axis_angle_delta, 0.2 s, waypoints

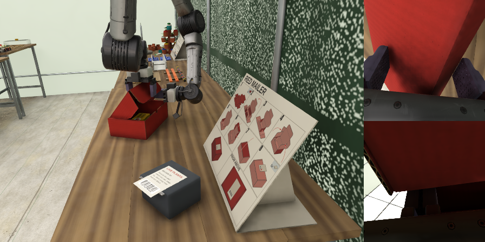R 54 -202 919, 94 -34 -5, 34 94 3, 2. L 106 -101 956, -1 0 -100, -95 31 1, 94. Base. Camera -61 984 1277, 1 -92 -39, -100 1 -4

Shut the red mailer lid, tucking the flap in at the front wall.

right position: 0.0 0.0 0.0; rotation: 0.96 -0.23 0.17 0.3; gripper: 2.5
left position: 0.0 0.0 0.0; rotation: 0.00 -0.92 -0.40 0.4
base: 0.0 0.0 0.0
